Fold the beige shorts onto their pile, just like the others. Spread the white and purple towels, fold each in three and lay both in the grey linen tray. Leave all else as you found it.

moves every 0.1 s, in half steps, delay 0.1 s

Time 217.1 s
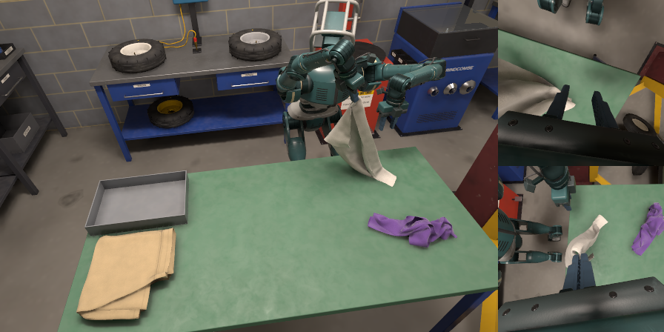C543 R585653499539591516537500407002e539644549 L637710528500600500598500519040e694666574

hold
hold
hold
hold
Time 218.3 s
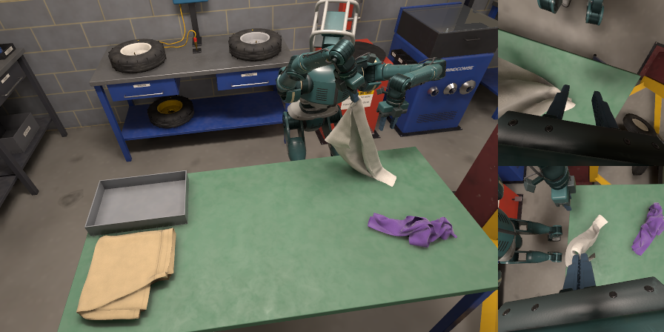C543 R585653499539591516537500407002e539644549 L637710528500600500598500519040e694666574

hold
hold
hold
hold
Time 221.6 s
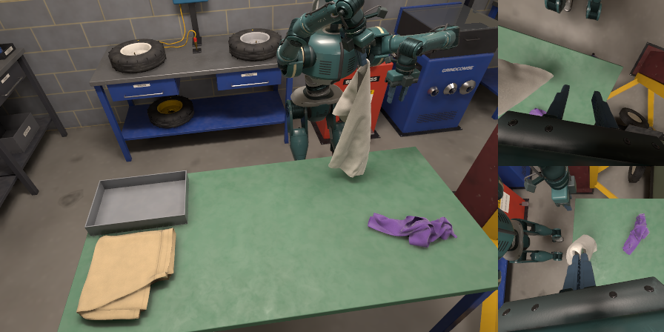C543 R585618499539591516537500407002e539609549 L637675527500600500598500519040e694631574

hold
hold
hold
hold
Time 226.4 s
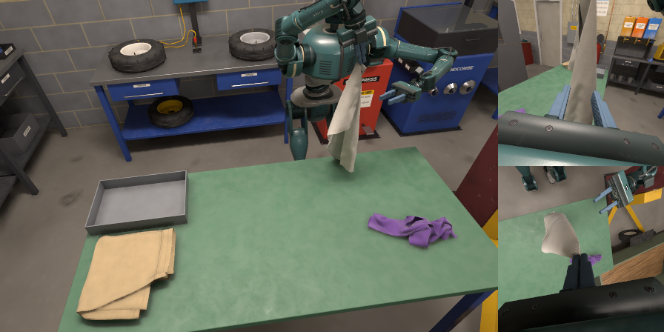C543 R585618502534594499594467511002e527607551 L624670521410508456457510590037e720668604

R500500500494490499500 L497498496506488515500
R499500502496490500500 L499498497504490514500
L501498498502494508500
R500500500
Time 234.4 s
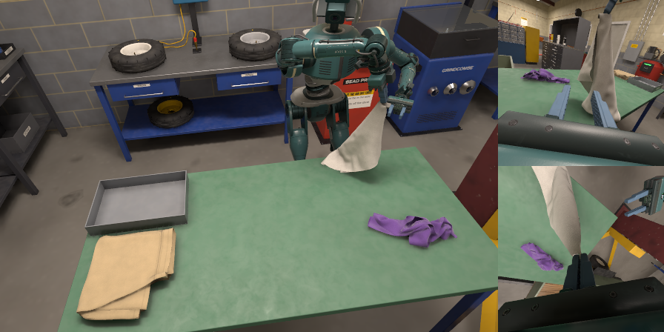C543 R614658501534594498558481580002e532622540 L650705542450500413413500550037e707698659

R538522501 L511522501500496500500
R538522501498498499500 L512524500500494500500
R538520501498496499500 L512522500500494500500
R537520502e536504501 L510518499500494500500
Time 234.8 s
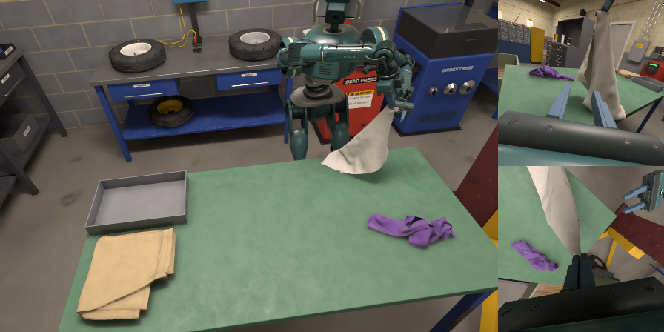C543 R623664501534594498556482581002e539625538 L653710542454500411411500546037e703702662

R537518502500498500500 L508516498
R537514502498496499500 L508516498500496500500
R536514501 L509514496500496500500
R531512501497498501500 L507514495500496500500
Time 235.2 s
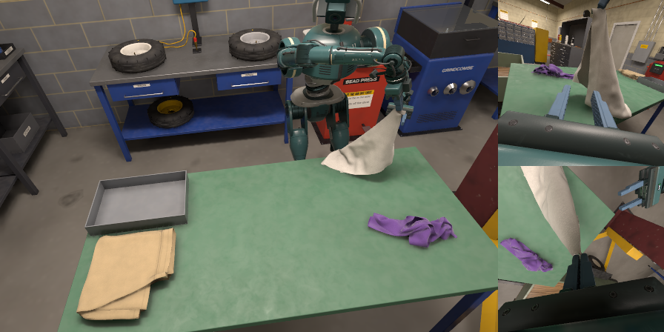C543 R631668501535594498554482583002e547627538 L655714542457500410410500543037e700705663

R531512501 L505512496500496500500
R530510503500498500500 L505510496500496500500
R527508501 L505508496500496500500
R522506501498498499500 L504508497
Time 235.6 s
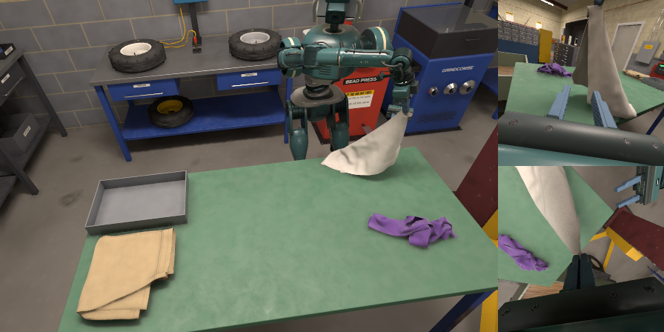C543 R638670502534594498552483583002e554629539 L656716541459500409409500541037e698707663

R513504501
L501500498
R500500500
L500500500
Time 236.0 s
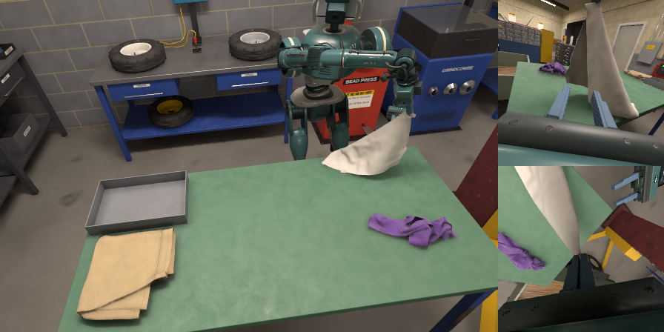C543 R641671502535594497552483584002e557630540 L657717541460500408408500540037e697708663

hold
hold
hold
hold
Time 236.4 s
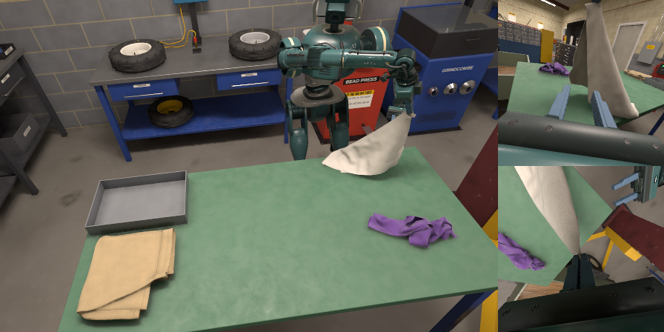C543 R641671502535594497552483584002e557630539 L657717541460500408408500540037e697708663

hold
hold
hold
hold
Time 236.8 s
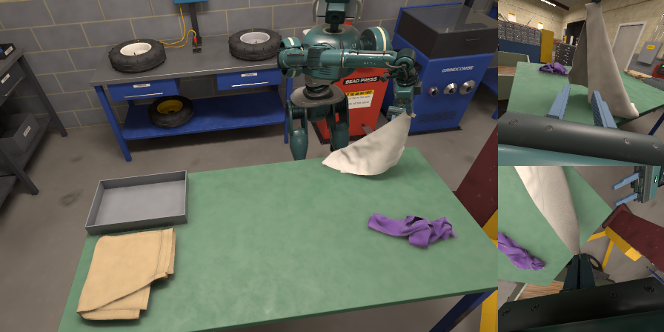C543 R641671502535594497552483584002e557630539 L657717541460500408408500540037e697708663

hold
hold
L501504489
L504510480e514502475
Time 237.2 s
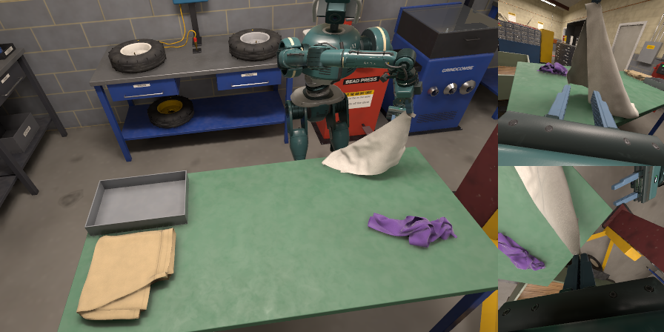C543 R641671502535594497552483584002e557630539 L657717541460500408408500540037e697708663

L506514473502502501500e517502468
L507516472502504501500
L506516469500506500500
L507514467
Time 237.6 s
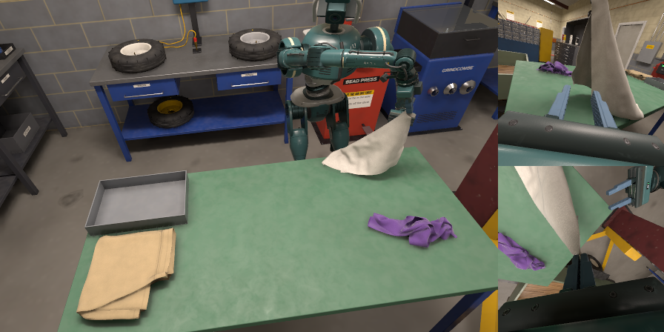C543 R641671502535594497552483584002e557630539 L658720535459500409409500541037e699709657

L506514464500504500500
L507512463500506500500
L507510463500506500500
L505508462501504498500
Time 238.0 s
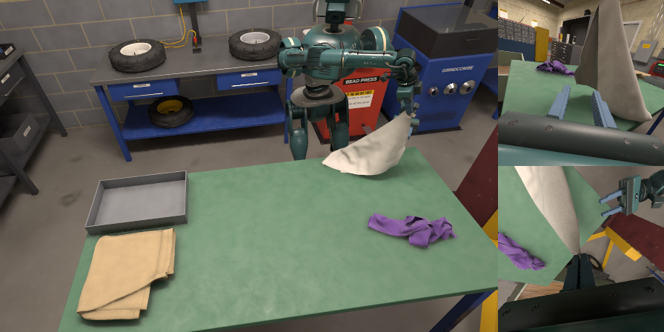C543 R641671502535594497552483584002e557630540 L659723527455500411411500545037e702711648

L499506461
L493504459502502501500
L483502461
L477500460500500500500
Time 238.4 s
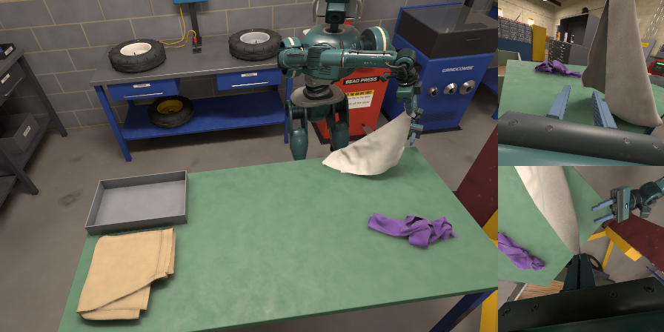C543 R641671502535594497552483584002e557630540 L659724519453500412412500547037e703712639

L476500461
L479500463
L481500464
L483502465
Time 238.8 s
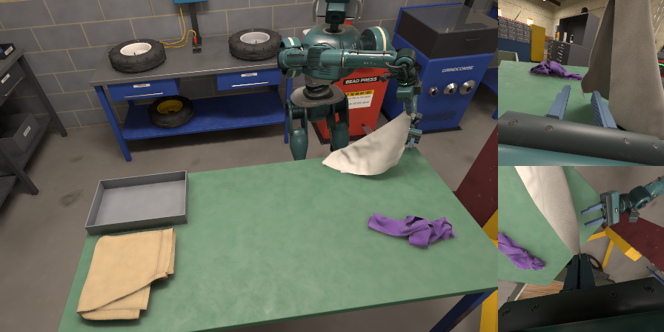C543 R641671502535594497552483584002e557630539 L654724510453500412412500547037e702714630

L482500470
L485500473
L488500475
L488500480
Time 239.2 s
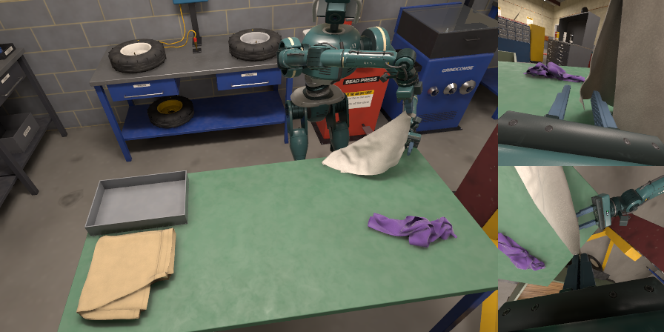C543 R641671502535594497552483584002e557630539 L650725503453500412412500547037e700716622

L492500489
hold
hold
L500500500500500500463
L500500500
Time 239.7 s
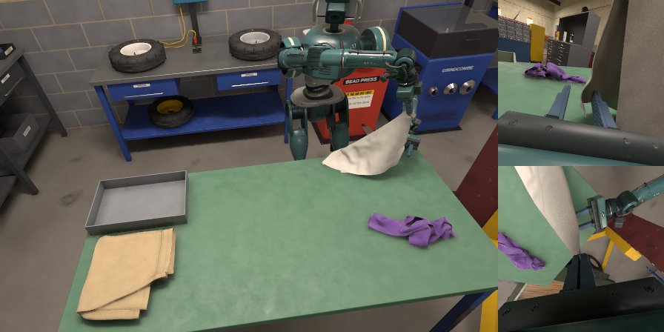C543 R641671502535594497552483584002e557630539 L649725500453500412412500547037e699716619

hold
hold
hold
hold
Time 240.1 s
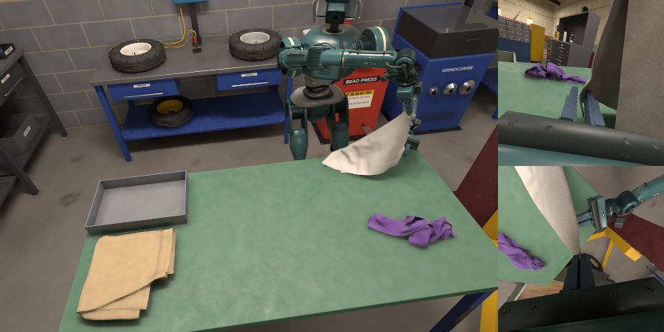C543 R641671502535594497552483584002e557630539 L649725500453500412412500547009e699716619

hold
hold
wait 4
R493496501497492501500 L499494502501504498500
R486490501496486500500 L498486504505508496500
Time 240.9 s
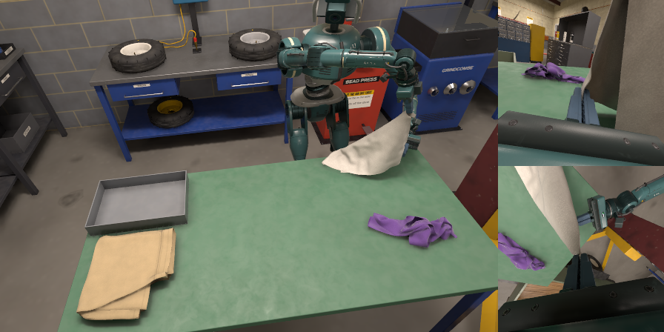C543 R641671502535594497552483584002e557630539 L649725500453500412412500547002e699716619

R482486499495482502500 L497482505507510495500
R479486500495480502500 L497482505507512495500
R478486502493480501500 L496480507507514495500
R477486501491478500500e475486500 L496478507507514495500
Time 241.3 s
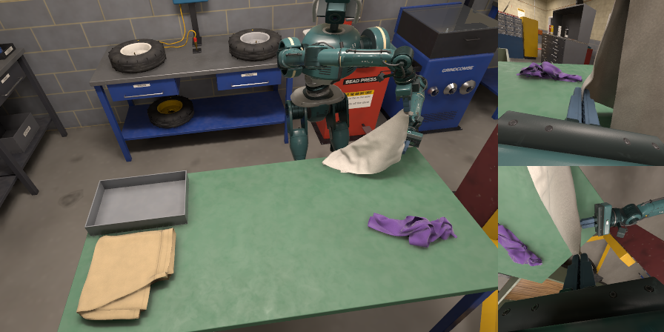C543 R638669502534594498541487590002e554629539 L648721501447505415415500553002e706708616

R475484500491476500500 L498478508508514493500
R474482502493474501500 L498476508508514493500
R472482501490474501500 L496472507508516493500
R470482500490474501500 L496472507508518493500
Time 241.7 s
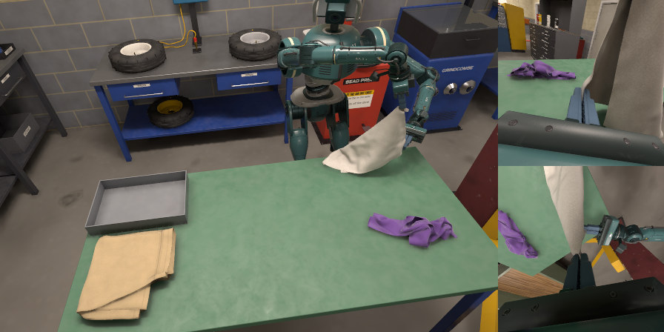C543 R632665502534594498524493597002e548627539 L648716503440513421421501561002e714695612

R470480501490472501500 L496470507509518491500
R468480500490470501500 L496468507509516491500
R465480501488468500500 L495466509510518490500
R465480501488468500500 L495464509510520490500
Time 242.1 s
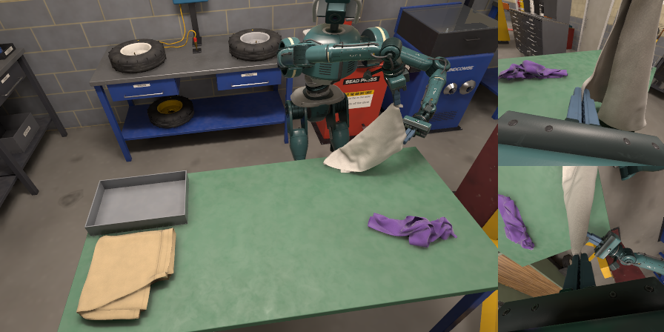C543 R626661502534594498503501600002e542626538 L647710504431521430429501570002e719680607

R462480502488468500500e467490502 L496462507509518487500e504428480
R462478502488468500500 L496462507510518485500e502428480
R461478501488468500500 L492456507510520482500e496438477
R459478500487466502500 L490456506511520481500
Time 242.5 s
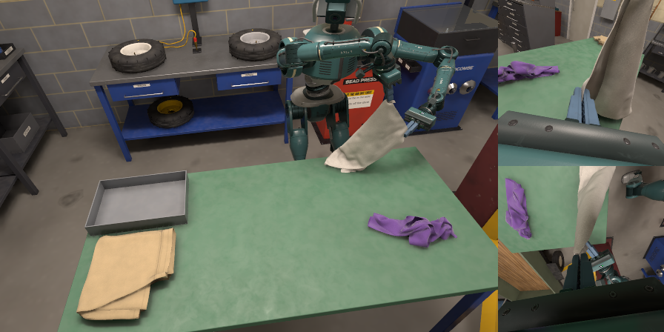C543 R617656503534594498479509597002e535624538 L646701506425533442439501579002e720665603

R459478500487466502500 L488456505511518483500
R458478502488466500500 L488454505511518483500
R458478502488464500500 L488452505510520482500
R459480500488464500500 L487452507510520482500
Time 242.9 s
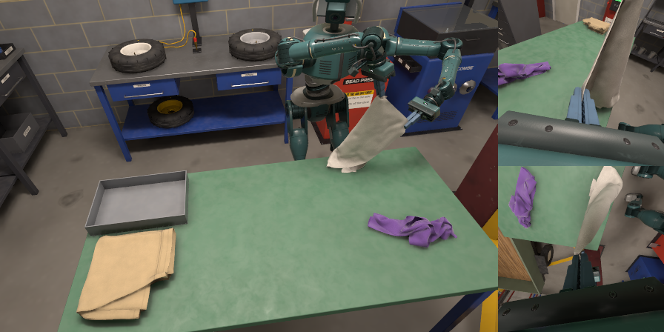C543 R608652503534594498454518587002e527624539 L644691507423547457451501587002e718654598

R462482499486466501500 L487452507510518482500
R463482500486466501500 L488450505508516482500
R462482502488464500500e473498508 L486450504506514481500
R462484502488464500500 L485450503506514481500e472452476
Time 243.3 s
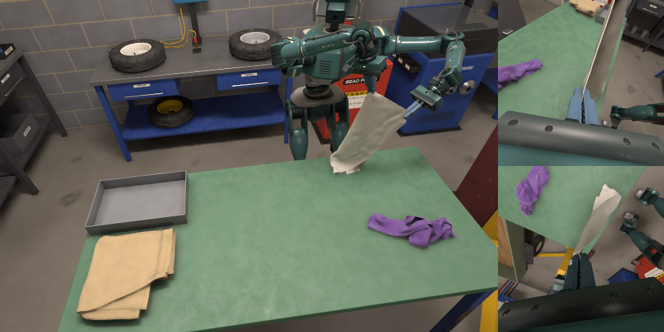C543 R600647503534594498433526570002e521625539 L641681509425559471464500593002e714645593

R463484500486466501500 L483450502505512482500e470450476
R464486499486466501500 L485450503505512482500
R466488500488466500500 L485452503506512481500
R468490500488466500500 L485452503506512481500
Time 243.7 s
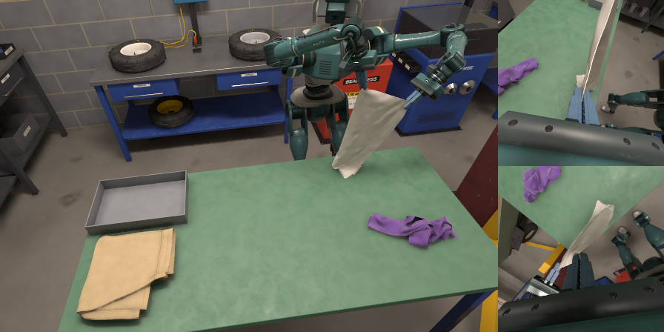C543 R592644503534594498417531547002e515625541 L638670509432571480473501596002e707634587

R471488502488466500500 L485452503505510482500
R474488502488466500500 L486456504504510484500
R477490501487468502500 L489460503504508484500
R479492500487470502500 L490462501503506486500
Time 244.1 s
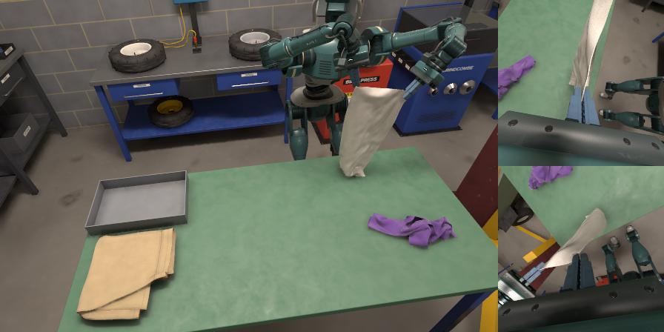C543 R585641504534594499408534521002e512626541 L635659510441580489481500598002e700626583

R480492503488470500500e488498505 L489462503502504488500
R482492504491470500500e488498505 L489464503501504489500
R483492502490470501500 L491466504500504491500
R484494500490472501500 L492468502500502491500
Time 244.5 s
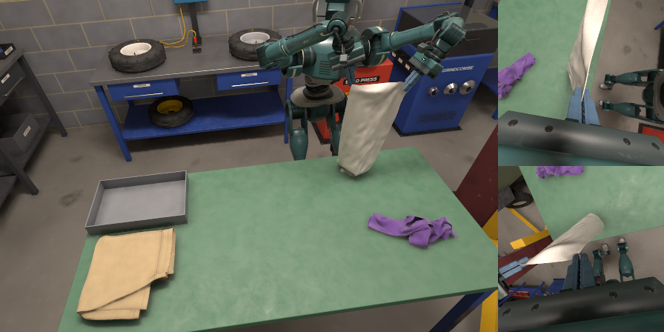C543 R581640504534594499406534497002e509626542 L632651510449586492485500599002e693620580

R486496501491474500500 L492472502501502489500
R487494502491474500500 L492472502501502489500
R489494503490476501500 L494474503500502491500
R492496502491478500500 L496476503501502494500
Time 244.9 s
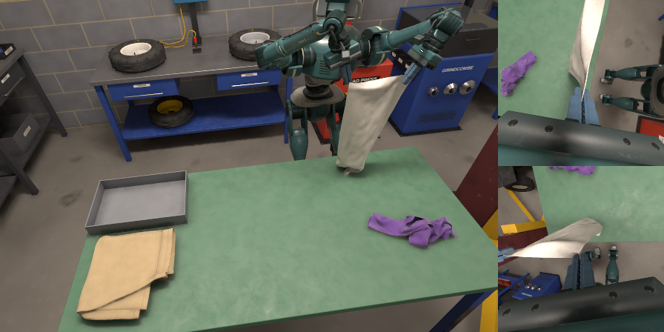C543 R578638504534594499408533477002e507627542 L631645511455589494486500599002e687616579

R492496502493478501500 L496480503502502492500
R493498501493480501500 L495482502502502492500
R495498502493482501500 L495482502501502494500
R495498502493484501500 L496484503500502496500e481486501
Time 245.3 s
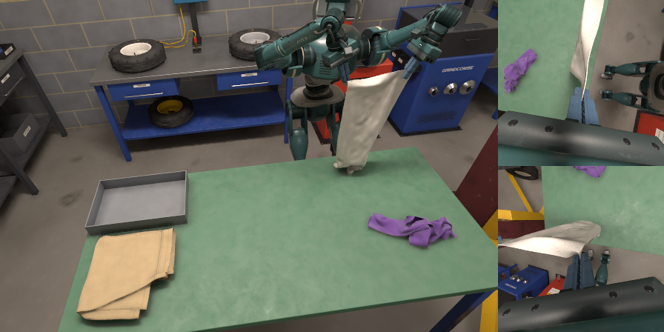C543 R576637505534594499414530458002e507628542 L630640512461592495487500599002e683613578

Re495496504
R499500502500498500500
L500500500
hold
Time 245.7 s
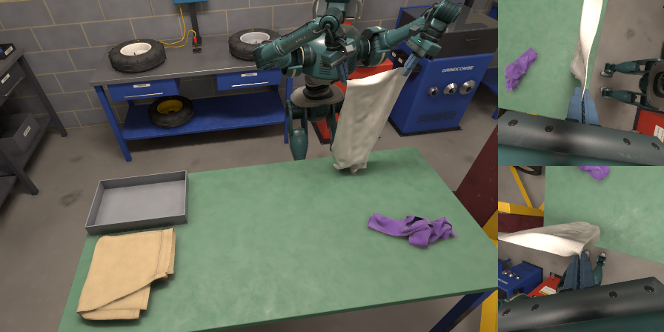C543 R575637505534594498417529451002e506628542 L629637512462593496488500599002e680611578

hold
hold
hold
hold
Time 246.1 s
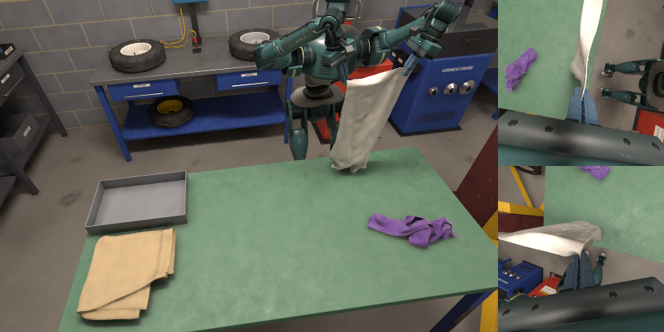C543 R575637505534594498417529452002e506628542 L629637512462593496488500599002e680611578

hold
hold
hold
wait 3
R500492509 L500492509501500498500
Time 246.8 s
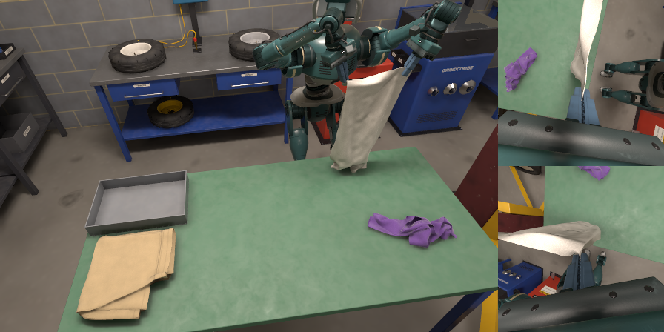C543 R575637505534594499417529452002e506628542 L629637512462593496488500599002e680611578

R497484519 L499484518499500497500
R494476527501498498500 L499476527499502497500
R497474530 L497474530499502497500
R496478532503500499500 L498478533502500496500
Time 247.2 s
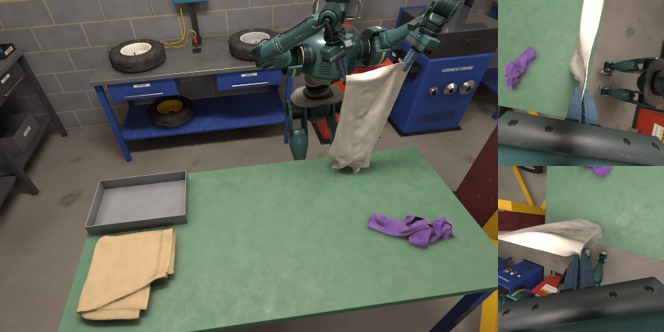C543 R575633510534594499418530451002e505627543 L629634516464593496489500599002e681609580

R496482537 L498480537502500496500
R494486540 L497486539
R494492545502498501500e482494513 L496492544499500497500
R494498545e479496513 L497498546
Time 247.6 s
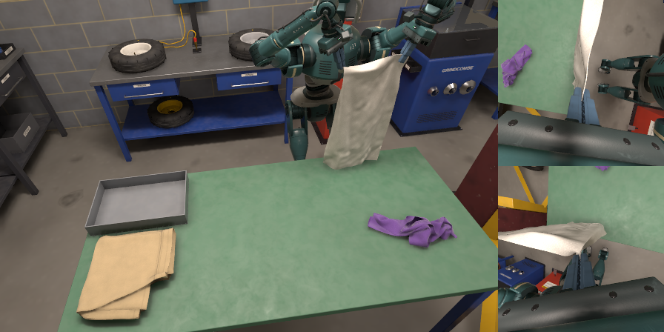C543 R574630518534594500418530452002e503625545 L628630524466594496488500599002e683607585

R493500546e477500513 L495500547
R495500547e477502513 L495502547
R494502549 L496502548
R494504549500500500500 L496504548
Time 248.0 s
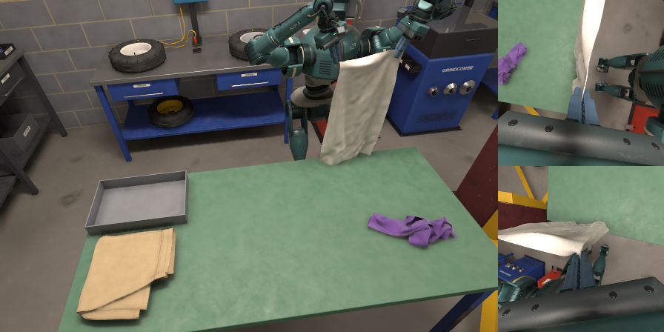C543 R572630528534594501418530452002e498625548 L627630535467594496488500599002e688606591

R493506546 L496506548e518496530
R494508545 L495508545
R494510545 L495510543
R494512540 L496510541
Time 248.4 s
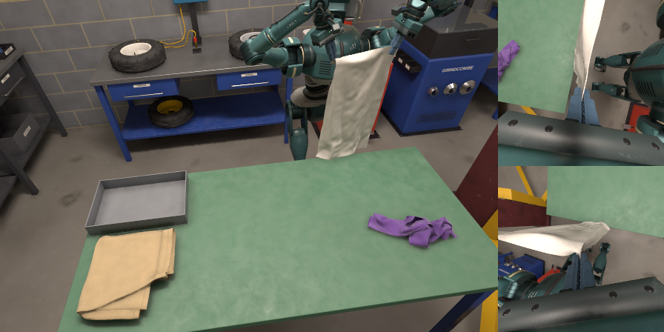C543 R571632538534594501418530452002e494626550 L626632545467594496488500599002e693605598

R493512537e482502513 L498512537
R495512534e483500514 L498512533
R496510528 L498510529
R498506515 L498506517
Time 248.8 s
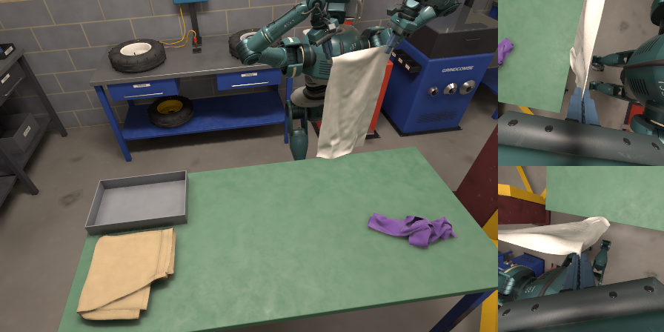C543 R570634546534594501418530452002e490626553 L625634553467594496488500599002e696606602

R500502504
hold
hold
hold
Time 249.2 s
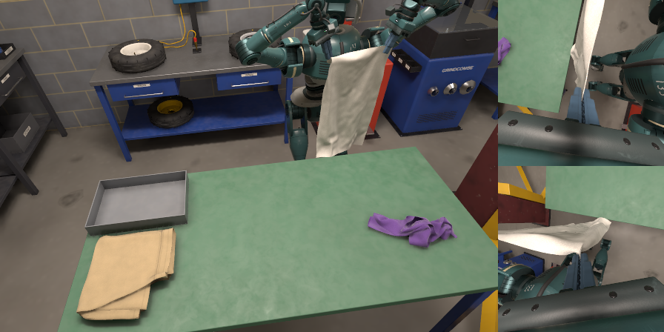C543 R569635548534594501418530452002e489627553 L625635554466594496488500599002e697607603

hold
hold
hold
hold
